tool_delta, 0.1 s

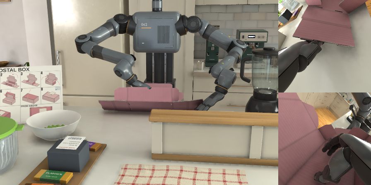R 22 535 1680, 6 100 0, 100 -6 7, 60, tips 17 9 124, 27 84 124, 6 85 124, -16 85 121. L 352 592 1591, 9 100 4, 91 -10 39, 28, tips 58 -103 74, 33 -143 96, 6 -153 101, -22 -144 97. Base. Camera 1515, 0 27 96, 100 2 0

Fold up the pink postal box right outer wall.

R480492516503499504500t500500500i500499500m500499500r500500500 L500500500500500500499t500499500i500501500m500500500r500499499 B500500500
